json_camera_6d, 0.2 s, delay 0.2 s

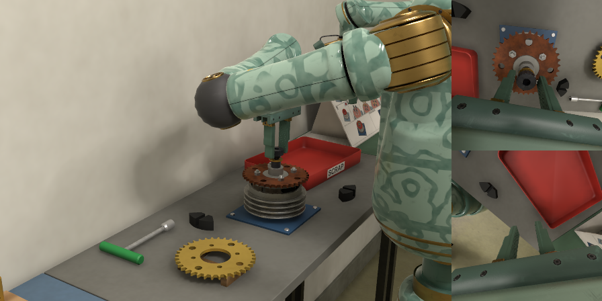R 312 -135 1488, 0 95 31, -43 -28 86, 30. L 112 -2 1285, 0 95 31, -66 23 -71, 39. Base. Camera 1402, 0 -95 -32
{"right": {"position": [0.312, -0.135, 1.488], "rotation": [-0.901, 0.139, -0.411, -0.434, -0.282, 0.856], "gripper": 0.030}, "left": {"position": [0.112, -0.002, 1.285], "rotation": [0.752, 0.208, -0.626, -0.660, 0.232, -0.715], "gripper": 0.039}, "base": [0.000, 0.000, 0.000]}

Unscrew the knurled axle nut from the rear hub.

{"right": {"position": [0.312, -0.135, 1.488], "rotation": [-0.901, 0.139, -0.411, -0.434, -0.283, 0.856], "gripper": 0.030}, "left": {"position": [0.112, -0.001, 1.285], "rotation": [-0.109, 0.317, -0.942, -0.994, -0.041, 0.102], "gripper": 0.039}, "base": [0.000, 0.000, 0.000]}
